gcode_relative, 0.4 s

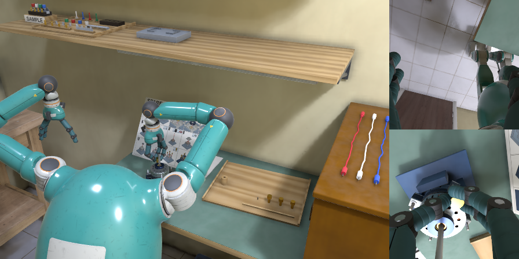R 429 -41 982, 5 -3 -100, 84 -54 6, 2, tips 0 -11 144, 12 1 144, -12 14 146. L 320 341 1095, 0 0 -100, 0 -100 0, 126, tips 0 75 145, 12 -74 147, -12 -74 147. Camera -834 -500 1815, 86 20 -46, 22 -98 0

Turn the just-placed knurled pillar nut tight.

T1 G91 G1 X-0.2 Y0.7 Z-1.4 A-0.1 B0.0 C-1.0 S0.0
T1 M100 (thumb) 0.0 7.2 -5.2
T1 M100 (index) 0.0 -6.3 -3.8
T1 M100 (middle) 0.0 -7.2 -5.4
